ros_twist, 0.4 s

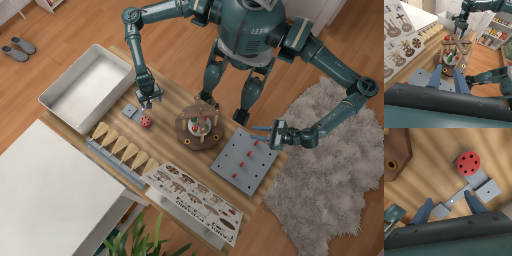R 471 -278 903, -1 1 -100, 78 -63 -1, 76. L 454 228 1069, 14 -87 -47, -99 -17 1, 29. Base. Camera 889 176 2078, -31 -17 -94, -47 89 -1

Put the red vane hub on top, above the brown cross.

right_twist: {linear: {x: 0.007, y: -0.047, z: -0.034}, angular: {x: -0.02, y: 0.01, z: 0.05}}
right_gripper: {position: 0.076}
left_twist: {linear: {x: 0.000, y: 0.000, z: 0.000}, angular: {x: 0.00, y: 0.00, z: 0.00}}
left_gripper: {position: 0.029}
cmd_vel: {linear: {x: 0.000, y: 0.000}, angular: {z: 0.000}}
